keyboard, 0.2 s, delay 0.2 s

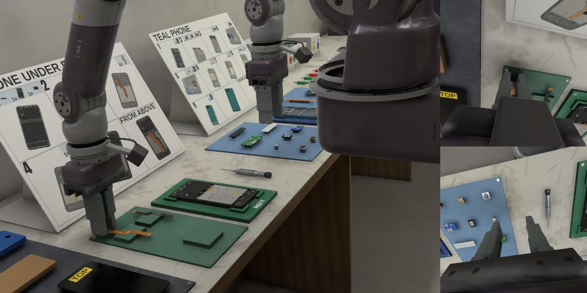R 80 324 1077, 0 100 0, -49 0 -87, 44. L -237 409 794, 0 100 0, 49 0 87, 13. Base. Camera 428, -3 34 94, 100 9 0

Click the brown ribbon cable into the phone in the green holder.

L> d1 r9 w1 x5
